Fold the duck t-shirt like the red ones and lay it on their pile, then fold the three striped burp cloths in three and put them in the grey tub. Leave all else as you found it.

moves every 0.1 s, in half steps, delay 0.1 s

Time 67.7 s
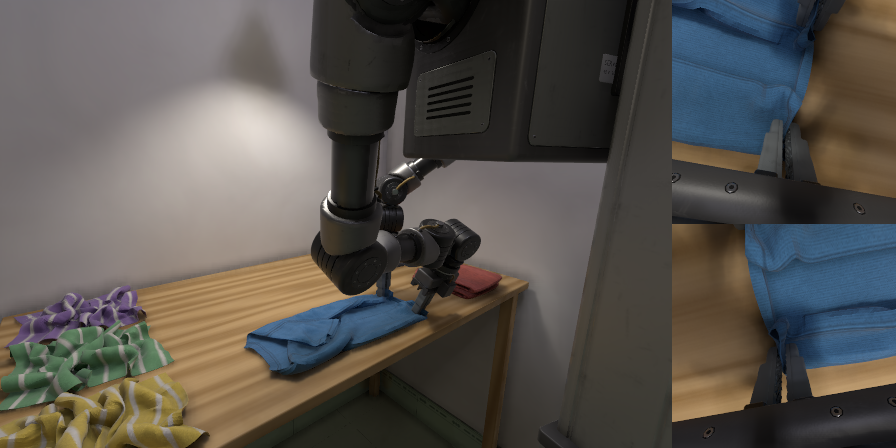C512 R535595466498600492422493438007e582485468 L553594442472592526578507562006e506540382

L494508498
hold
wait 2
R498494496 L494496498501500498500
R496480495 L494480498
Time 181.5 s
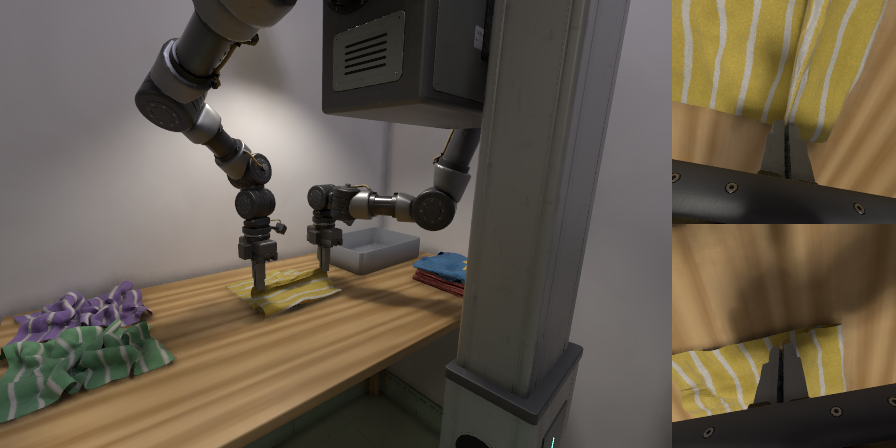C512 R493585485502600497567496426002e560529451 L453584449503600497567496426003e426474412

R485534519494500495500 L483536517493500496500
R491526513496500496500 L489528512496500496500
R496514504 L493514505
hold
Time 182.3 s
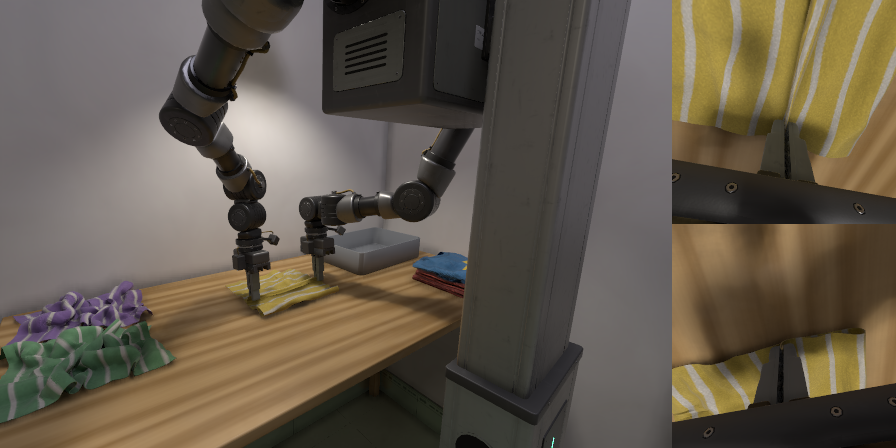C512 R489593489506599492566490426002e551525454 L449593453507599493567490426003e433480416

R511506497 L511506494
R512506495 L511506494
R508504494501500499510 L507504495500500500510
R503502497501500499509 L501502499500500500509
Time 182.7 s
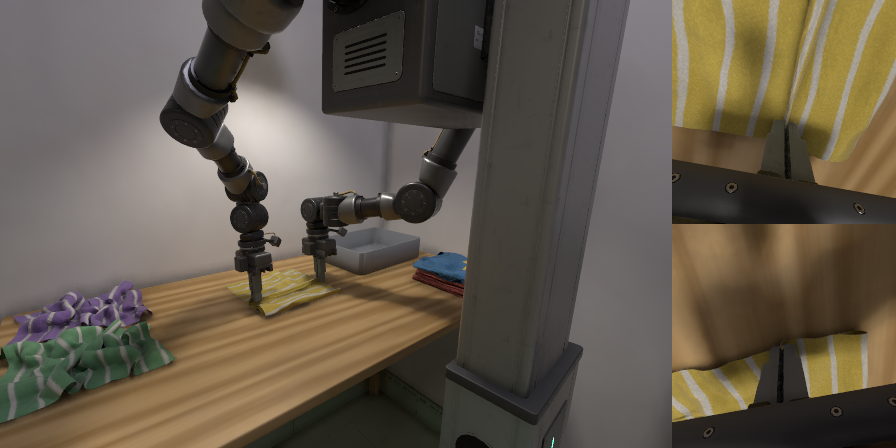C512 R491594488506599492566490426002e552526453 L450594452507599493567490426003e433481415

R497502503500500500520 L496500502500500500520
R493500507 L495500506
R493498507499500499507 L492500509500500500510
R495500506 L496500507
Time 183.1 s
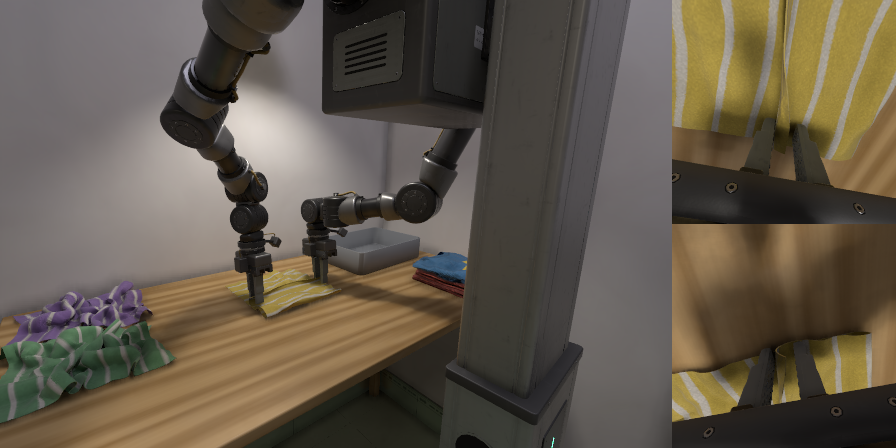C512 R491594488507599492566490426022e552526453 L450594452507599493567490426021e433481415

hold
L500500500
R500498500 L497500500
R493498505501500501500 L493500505
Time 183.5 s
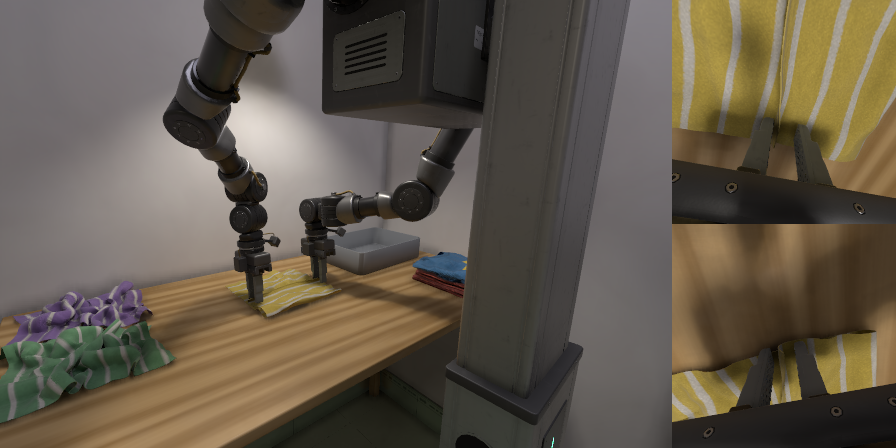C512 R490594490507599492566489426024e551525454 L449594453507599493567490426024e434481416

R486500509503500503500 L488498511501500501500
R480498517504500504500 L481496518504500504500
R477496523504500504500 L476496521504500504500
R476492524504500504500 L476494524506500505500
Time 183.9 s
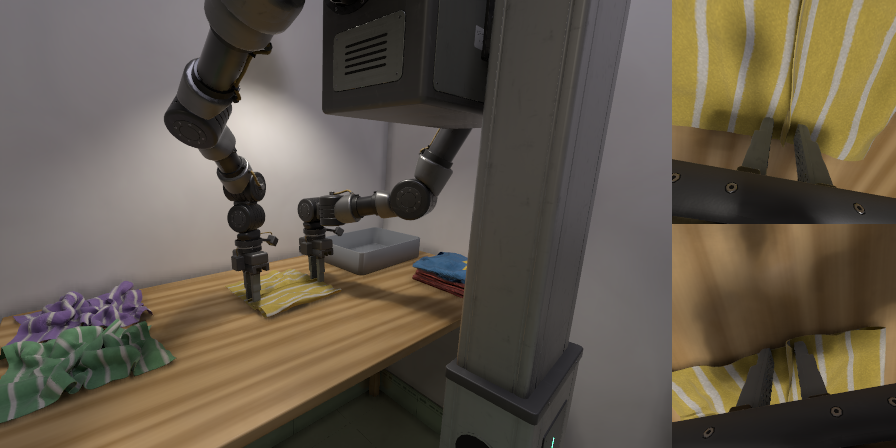C512 R487594492506600494566492426024e549524455 L447594455506600494567492426024e435481416

R476490524506500505503 L476490527506500505503e505486512
R479484524506500505500 L480484525504500504500e502482513
R481480521504500504508 L483480519503500505509
R484476518503500503500 L484476515
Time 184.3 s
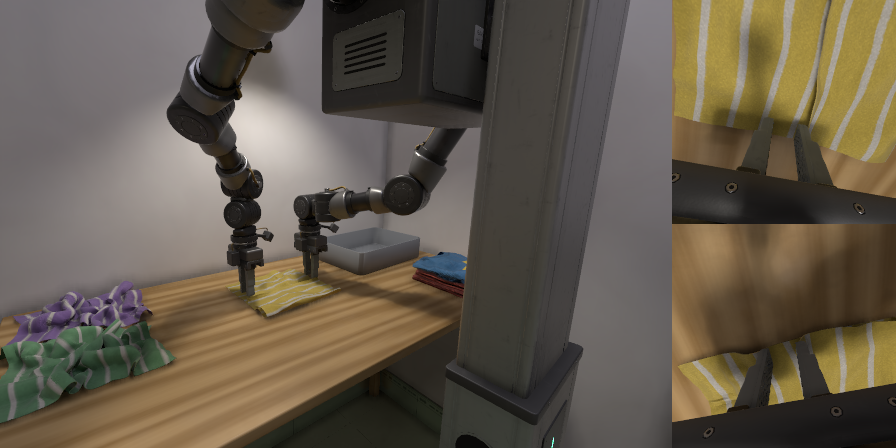C512 R482592497502600498567497426027e545522458 L442592461503600498567497426027e435479419

R485472516503500503504 L484472515503500503503
R489472512 L489474512
R495480506501500501500 L493478507501500501500
R497490503
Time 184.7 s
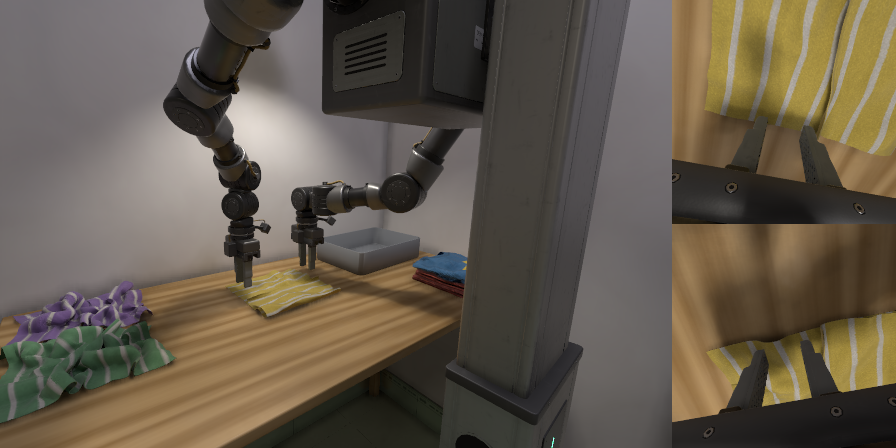C512 R479586500501600500567499425036e544521460 L439586464500600499567499426036e433475419

R500496500
L503500500
hold
hold
